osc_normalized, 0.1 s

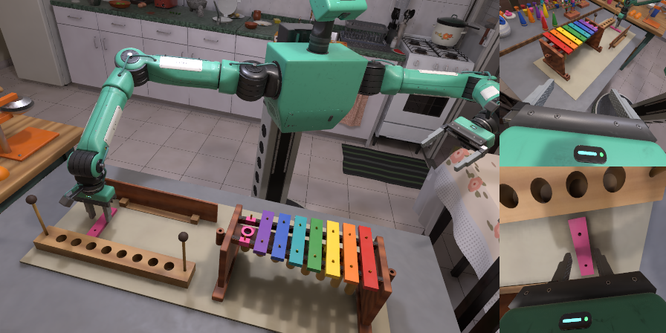R 290 -787 47, 0 0 -100, -45 -89 0, 44. L 544 186 358, 6 -81 -59, -100 -7 0, 110. Base. Camera 1070 -603 811, -75 29 -60, 29 95 10

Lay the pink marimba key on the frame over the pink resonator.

[0.000, 0.000, -0.038, 0.000, 0.000, 0.000, 0.20, 0.000, 0.000, 0.000, 0.000, 0.000, 0.000, -1.00, 0.000, 0.000, 0.000]
